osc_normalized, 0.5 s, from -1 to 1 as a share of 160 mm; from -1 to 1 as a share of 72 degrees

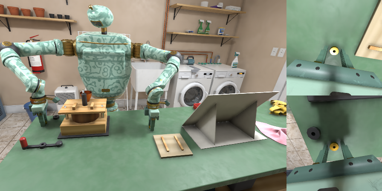R 433 -314 16, 0 0 -100, 98 20 0, 40. L 520 269 16, 0 0 -100, 100 -3 0, 40. Base. Camera 1195 81 493, -90 18 -39, 17 98 6

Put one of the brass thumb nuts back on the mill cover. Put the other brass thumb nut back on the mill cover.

[0.000, 0.000, 0.000, 0.000, 0.000, 0.000, 1.00, 0.001, 0.000, 0.002, 0.000, 0.000, 0.000, 0.99, 0.000, 0.000, 0.000]
